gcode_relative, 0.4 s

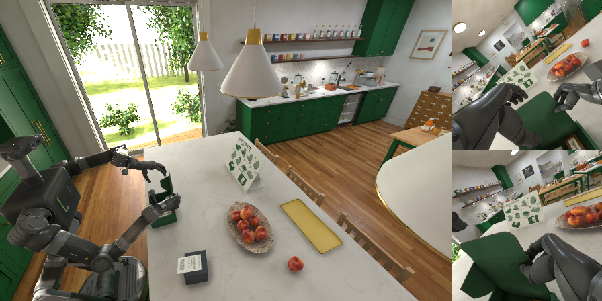R 605 -96 203, 8 88 -47, 100 -9 1, 0, tips 15 39 123, 21 54 125, 7 54 125, -13 53 121, -27 52 109. L 539 -49 333, 28 -1 -96, -96 2 -28, 78, tips 15 0 124, 21 -93 126, 4 -93 125, -12 -94 122, -27 -91 108. Base. Camera 613 -997 1042, 30 80 -53, 93 -36 -1

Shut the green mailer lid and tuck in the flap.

T1 G91 G1 X0.3 Y0.2 Z-0.2
T1 M100 (middle) 0.2 -1.0 -1.0
T2 G91 G1 X89.4 Y-2.8 Z3.4 A0.0 B0.0 C0.0 S77.7
